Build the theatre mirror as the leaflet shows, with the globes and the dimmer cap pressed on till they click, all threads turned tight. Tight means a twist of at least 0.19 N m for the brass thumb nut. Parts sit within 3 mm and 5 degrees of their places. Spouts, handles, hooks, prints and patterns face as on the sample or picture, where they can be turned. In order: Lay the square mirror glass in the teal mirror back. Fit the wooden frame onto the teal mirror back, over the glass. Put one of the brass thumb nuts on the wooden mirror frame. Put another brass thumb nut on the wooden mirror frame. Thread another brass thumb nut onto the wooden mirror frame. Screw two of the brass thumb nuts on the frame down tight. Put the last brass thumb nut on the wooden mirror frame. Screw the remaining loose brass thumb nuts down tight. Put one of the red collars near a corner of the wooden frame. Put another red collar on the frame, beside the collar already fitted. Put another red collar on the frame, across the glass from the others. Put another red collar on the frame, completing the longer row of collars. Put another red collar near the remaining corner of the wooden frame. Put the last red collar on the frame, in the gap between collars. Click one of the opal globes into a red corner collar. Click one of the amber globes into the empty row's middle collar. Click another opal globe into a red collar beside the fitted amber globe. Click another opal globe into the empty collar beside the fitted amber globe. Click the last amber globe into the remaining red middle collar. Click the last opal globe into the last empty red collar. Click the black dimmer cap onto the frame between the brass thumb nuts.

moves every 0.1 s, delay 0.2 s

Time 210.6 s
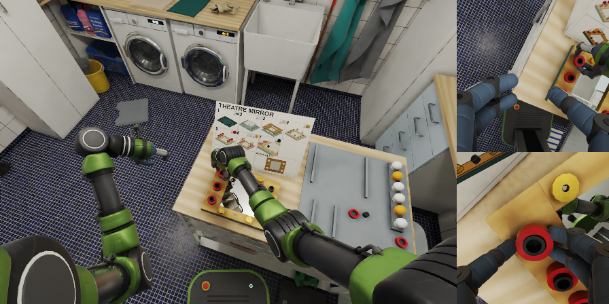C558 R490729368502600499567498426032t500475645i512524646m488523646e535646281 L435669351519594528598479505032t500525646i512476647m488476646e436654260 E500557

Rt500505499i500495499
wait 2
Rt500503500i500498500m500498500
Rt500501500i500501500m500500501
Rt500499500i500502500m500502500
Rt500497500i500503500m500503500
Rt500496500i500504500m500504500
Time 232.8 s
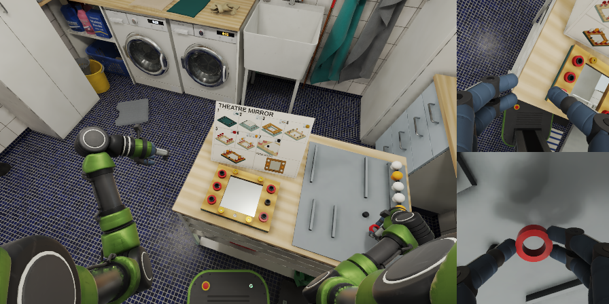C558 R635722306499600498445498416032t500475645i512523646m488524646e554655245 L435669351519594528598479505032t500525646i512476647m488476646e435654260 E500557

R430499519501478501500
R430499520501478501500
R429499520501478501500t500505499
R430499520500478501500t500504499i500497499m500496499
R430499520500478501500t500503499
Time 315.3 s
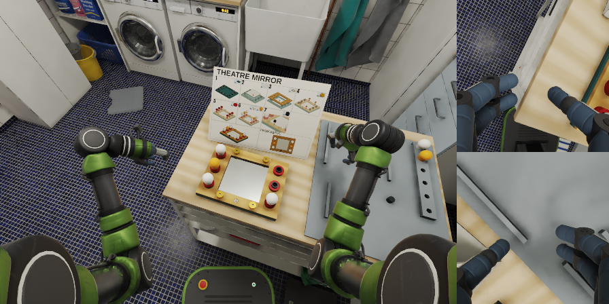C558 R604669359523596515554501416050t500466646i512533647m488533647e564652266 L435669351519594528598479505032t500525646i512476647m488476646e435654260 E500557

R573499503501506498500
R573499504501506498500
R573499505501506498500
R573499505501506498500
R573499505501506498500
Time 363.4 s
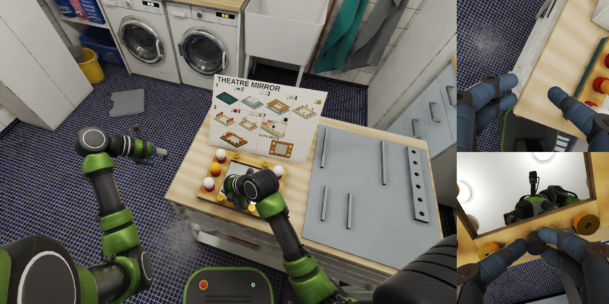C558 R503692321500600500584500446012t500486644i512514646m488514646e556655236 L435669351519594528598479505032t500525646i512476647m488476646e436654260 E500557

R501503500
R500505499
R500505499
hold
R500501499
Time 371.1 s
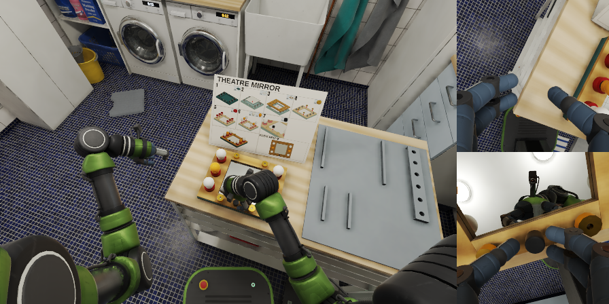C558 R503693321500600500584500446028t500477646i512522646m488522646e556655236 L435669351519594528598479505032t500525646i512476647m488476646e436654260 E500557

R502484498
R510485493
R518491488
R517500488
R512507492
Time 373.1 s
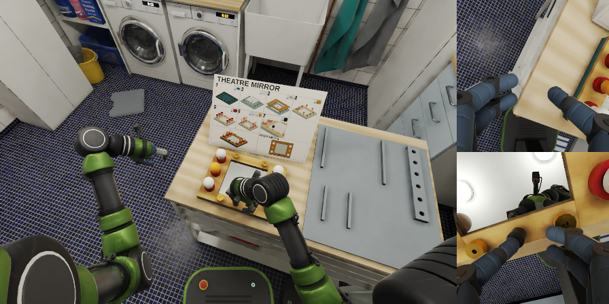C558 R507689319499600501584501446031t500474648i512522646m488522646e558655232 L435669352519594528598479505032t500525646i512476647m488476646e435654261 E500557

R489508506t500503497
R496512502t500504497
R499514499
hold
hold
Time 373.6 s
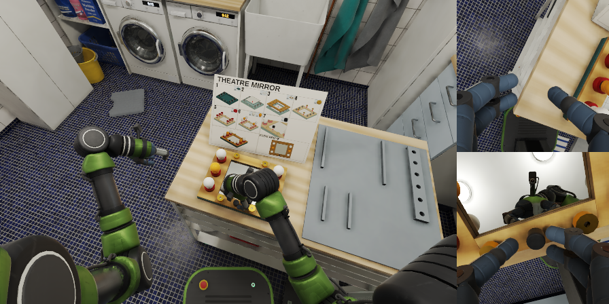C558 R503692321500600500584500446029t500476646i512522646m488522646e556655236 L435669351519594528598479505032t500525646i512476647m488476646e436654260 E500557

hold
hold
hold
R501500499t500506500i500496500m500495500
hold
Rt500506500i500496500
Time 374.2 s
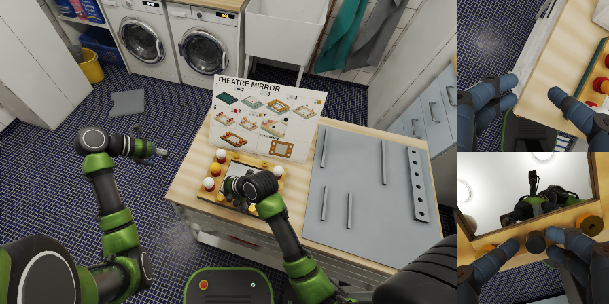C558 R503694321500600500584500446027t500478646i512522646m488521646e557655236 L435669351519594528598479505032t500525646i512476647m488476646e436654260 E500557

Rt500504500i500496500m500495500
Ri500496500
Rt500504498i500498499m500498499
Rt500512495i500493498m500493497
Rt500518491i500488495m500488494
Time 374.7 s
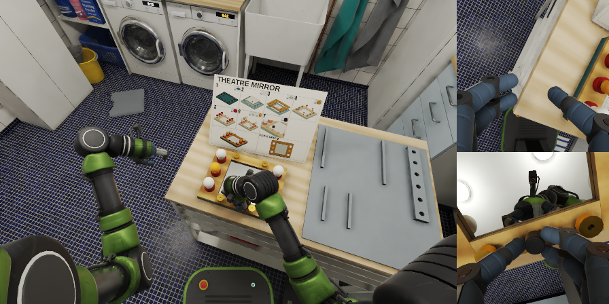C558 R503694321500600500584500446016t500484646i512517646m488516647e557655236 L435669351519594528598479505032t500525646i512476647m488476646e436654260 E500557

Rt500516493m500488495
R500499499i500488495m500487495
Rt500516493i500486495m500486495
Rt500517493
hold
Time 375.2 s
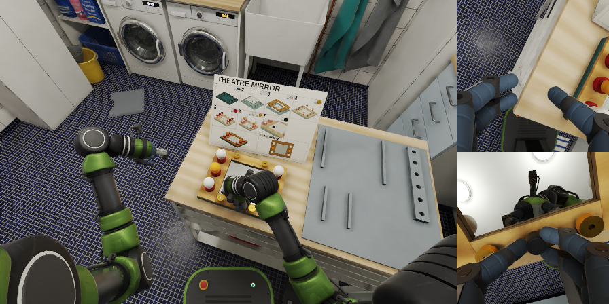C558 R503694321500600500584500446012t500487644i512516646m488515646e557655236 L435669351519594528598479505032t500525646i512476647m488476646e436654260 E500557

R501499499
Rt500515493
R501499499
Rt500514494i500488495m500487495
Rt500513494m500488495
Rt500513495
Rt500507498i500494498m500494498
Rt500501500i500500501m500499500
Rt500499500i500502500m500502500
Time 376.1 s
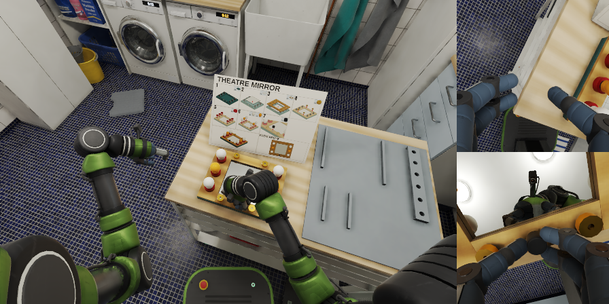C558 R503693321500600500584500446012t500487644i512516646m488515646e556655236 L435669351519594528598479505032t500525646i512476647m488476646e436654260 E500557

Rt500498499i500503500m500503500
Rt500497499i500504499m500504499
Rt500494500i500505500m500505500
Rt500494500
Rt500495501i500501501
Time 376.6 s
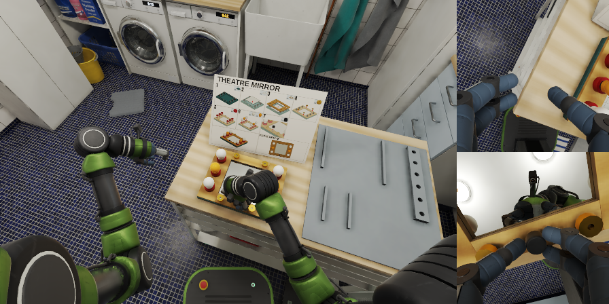C558 R503693321500600500584500446019t500483644i512520646m488518646e556655236 L435669351519594528598479505032t500525646i512476647m488476646e436654260 E500557

hold
R500499499
R500494499
R500486499
R506483496
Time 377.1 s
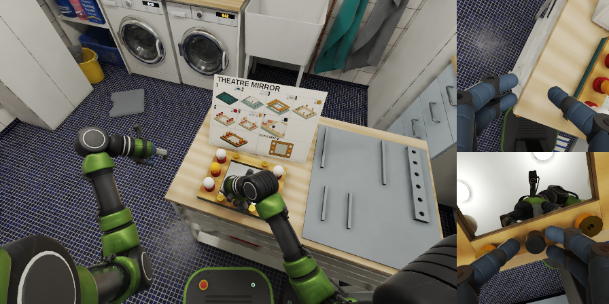C558 R503693321500600500584500446027t500477645i512522647m488521646e556655236 L435669351519594528598479505032t500525646i512476647m488476646e436654260 E500557

R515487490
R519495487
R515503490
R508510494
R503514497
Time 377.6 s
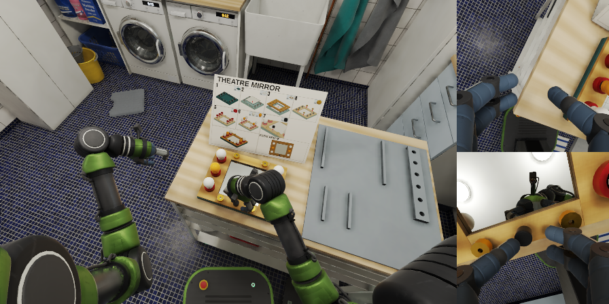C558 R508689318500600500584500446027t500477645i512522647m488522646e558655233 L435669351519594528598479505032t500525646i512476647m488476646e436654260 E500557

R502517498
R503521497
R503522497t500498502
R504522496
R505522496t500496504
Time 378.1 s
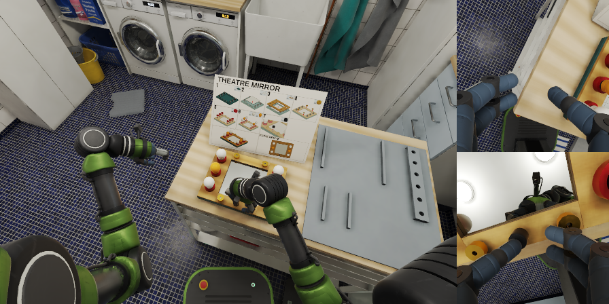C558 R508691319497600503584504446025t500480643i512522647m488522646e559654232 L435669352519594529598479505032t500525646i512476647m488476646e436654261 E500557

Rt500494504
R505517496t500494505
R505509496t500493505
R505501497t500492506
R504494498
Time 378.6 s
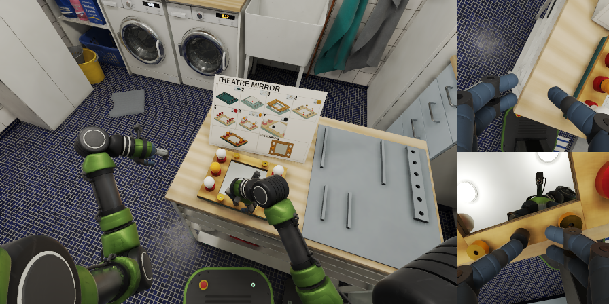C558 R508691319497600503584505446025t500479644i512522647m488522646e559654231 L435669352519594529598479505032t500525646i512476647m488476646e436654261 E500557

R497492502t500493504
R486495508t500495502
R481500511
R485505508t500503498
R493510504t500505497
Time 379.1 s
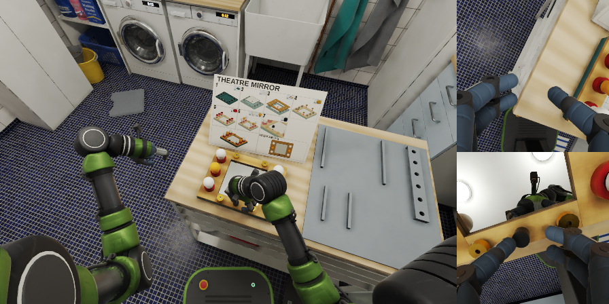C558 R505689320499600500584500446033t500472649i512522647m488522646e557655235 L435669351519594528598479505032t500525646i512476647m488476646e435654261 E500557

R498513500
R500512499
hold
hold
hold
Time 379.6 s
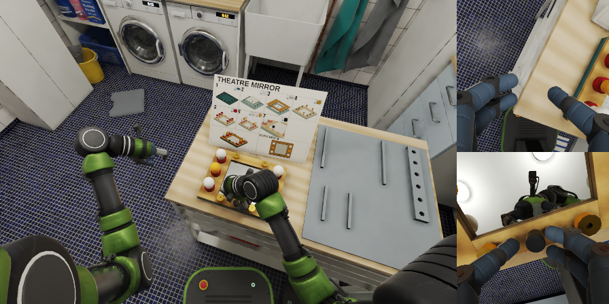C558 R503693321500600500584500446028t500477646i512522647m488522646e556655236 L435669351519594528598479505032t500525646i512476647m488476646e436654260 E500557

hold
Rt500505500i500495500m500497501
Rt500506500i500494500m500496501
Rt500506500i500494500
Rt500505500i500496500m500494500
Rt500507498i500494498m500494498
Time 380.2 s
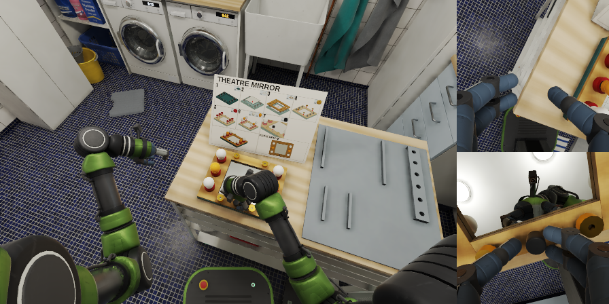C558 R503694321500600500584500446020t500481646i512517647m488519647e556655236 L435669351519594528598479505032t500525646i512476647m488476646e436654260 E500557

Rt500511495i500491496m500492496
Rt500505497i500495498m500497498
Rt500506498i500494498m500496499
Rt500508498i500492498m500494499
R500499499t500512496i500489497m500490498
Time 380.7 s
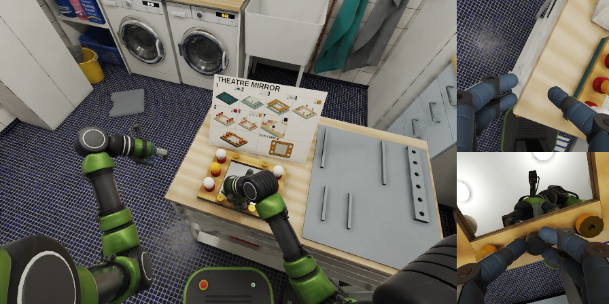C558 R503694321500600500584500446014t500485645i512515646m488516646e556655236 L435669351519594528598479505032t500525646i512476647m488476646e436654260 E500557

Rm500490497
Rt500510496i500490497m500492497
R501499499t500508497i500492497m500494498
Rt500506498i500494498m500495498
Rt500505498i500495498m500496498
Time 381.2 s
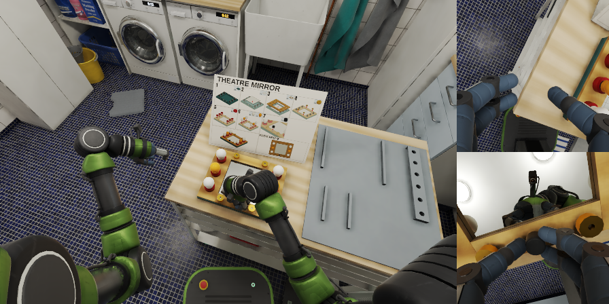C558 R503693321500600500584500446013t500485645i512514647m488515647e556655236 L435669351519594528598479505032t500525646i512476647m488476646e436654260 E500557

Rt500504499m500497499
Ri500496498
R500499499t500508497i500493497m500494498
R500498499t500518492i500486494m500486495
R500496499t500529484i500477490m500478490
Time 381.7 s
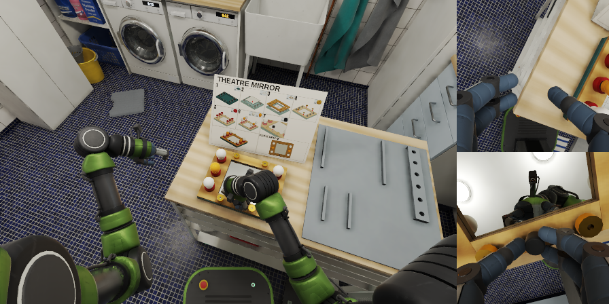C558 R503693321500600500584500446014t500484646i512514647m488515646e556655236 L435669351519594528598479505032t500525646i512476647m488476646e436654260 E500557

R500494499t500533479i500472486m500473487
R500492499t500533479i500472485m500472486
Ri500471485
Rt500532479i500470484m500471485
R501498499m500470484
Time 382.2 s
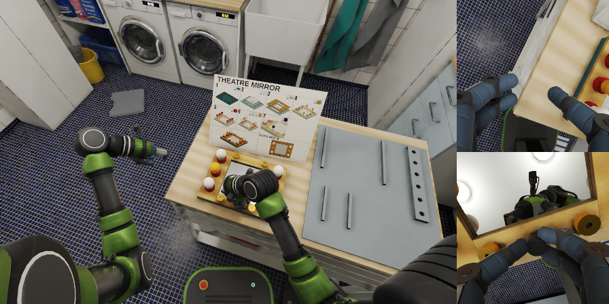C558 R503692321500600500584500446010t500488644i512514646m488515646e556655236 L435669351519594528598479505032t500525646i512476647m488476646e436654260 E500557

Rt500533479i500469483
hold
hold
R500501500
R500503500
R500503501
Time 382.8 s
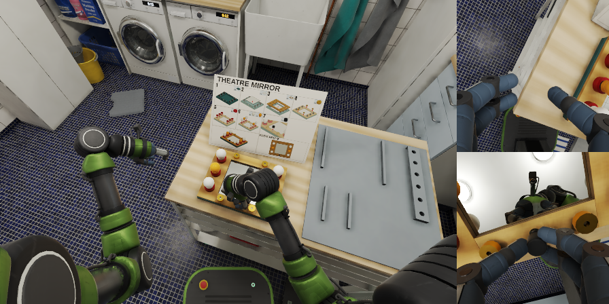C558 R503691321500600500584500446010t500488643i512514646m488515646e556655237 L435669351519594528598479505032t500525646i512476647m488476646e436654260 E500557

R500503500
hold
hold
hold
R501500498
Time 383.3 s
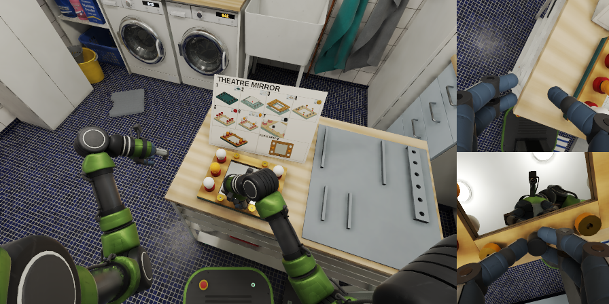C558 R503692322500600500584500446010t500488643i512514646m488515646e556655237 L435669351519594528598479505032t500525646i512476647m488476646e436654260 E500557

R501500499
R501501499
R501503500
R500505499
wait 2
Rt500532480
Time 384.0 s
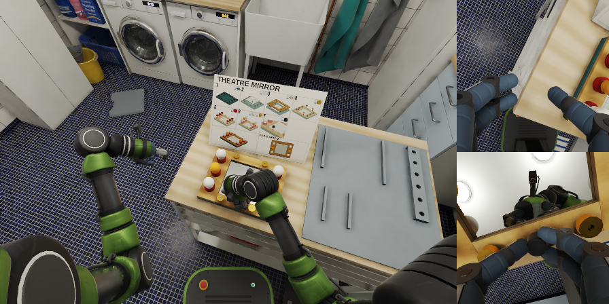C558 R503694321500600500584500446010t500488643i512514646m488515646e556655236 L435669351519594528598479505032t500525646i512476647m488476646e436654260 E500557

R501500499
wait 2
R501502499
R501505499
R501508499
R501511498
R501514498
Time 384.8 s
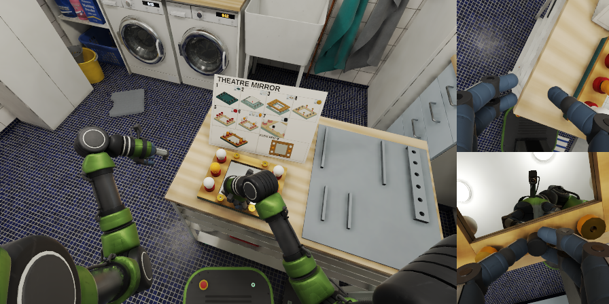C558 R503694322500600500584500446010t500488643i512514646m488515646e556655236 L435669351519594528598479505032t500525646i512476647m488476646e436654261 E500557

R502517498
R501516498t500533478i500471485m500472486
R501517498
hold
R502517498
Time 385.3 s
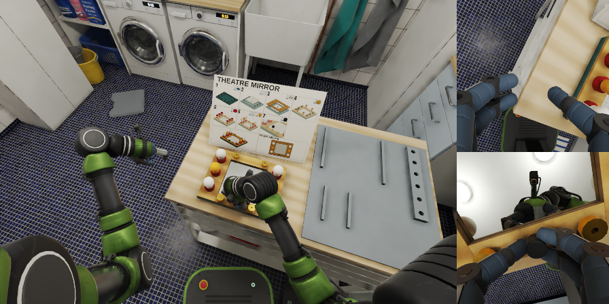C558 R503695322500600501584501446008t500488643i512512645m488513645e556655237 L435669352519594529598479505032t500525646i512476647m488476646e435654262 E500557

hold
hold
R502520498
R502522498
hold
R502522497
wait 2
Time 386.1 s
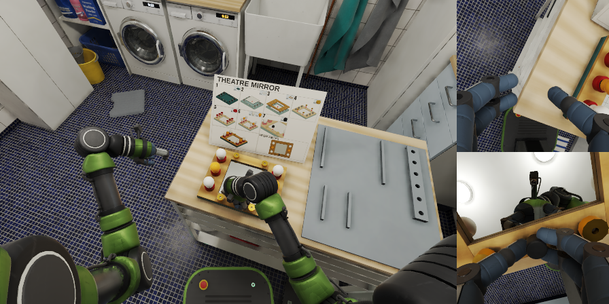C557 R503696323500600501584501446008t500488643i512512644m488513644e556655237 L435669352519594529598479505032t500525646i512476647m488476646e435654262 E500557

R501514498
R501508499
R501503499
R501500499
R500498499
R500497499
hold
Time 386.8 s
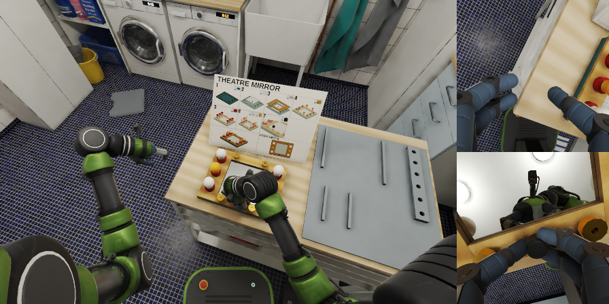C558 R503695322500600500584500446008t500488642i512513645m488514645e556655236 L435669352519594528598479505032t500525646i512476647m488476646e436654261 E500557

hold
hold
R501497499
R501495499
R501492499t500531480i500470484m500470485
